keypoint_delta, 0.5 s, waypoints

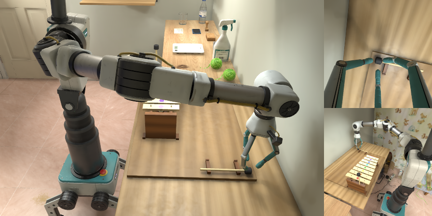R 295 638 592, 0 100 0, -95 0 32, 33, tips 0 -23 200, 20 11 200, -20 11 199. Base. Camera 699, 0 57 82, 100 0 0

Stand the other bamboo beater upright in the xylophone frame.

R499532500503501499495500503t500500500i500500500m500500500 B500500500
